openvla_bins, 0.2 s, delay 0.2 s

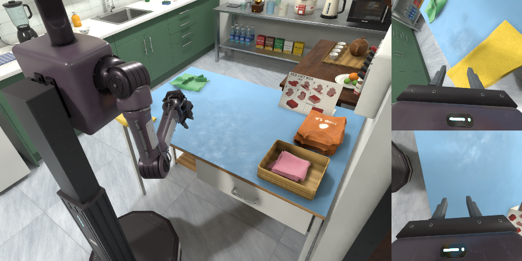R -35 -42 1324, 27 48 84, 46 -83 32, 46. L -430 -175 1557, 40 14 91, 24 94 -25, 52. Base. Camera 1739, -6 -77 -63

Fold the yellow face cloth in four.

128 128 128 128 128 128 106 118 127 134 121 132 101 120 128 128 128
